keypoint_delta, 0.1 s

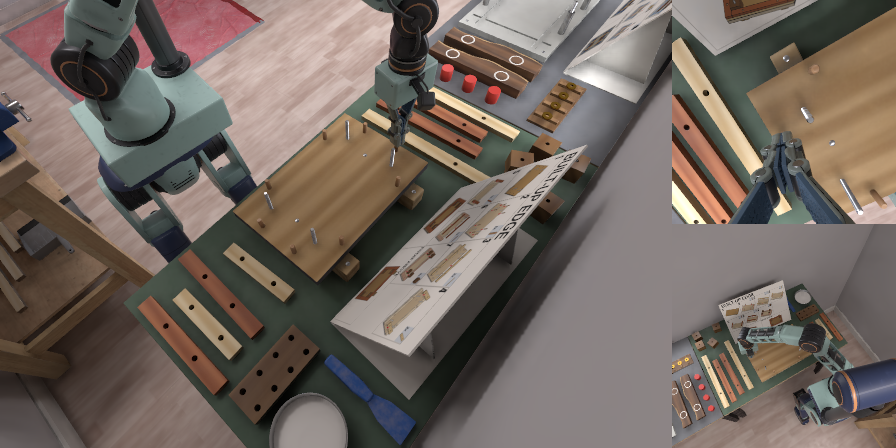R 102 602 548, 1 100 0, -82 1 -57, 0. Base. Camera 706, -4 87 49, 100 5 0

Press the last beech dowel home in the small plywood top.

R500510500497500499497500499
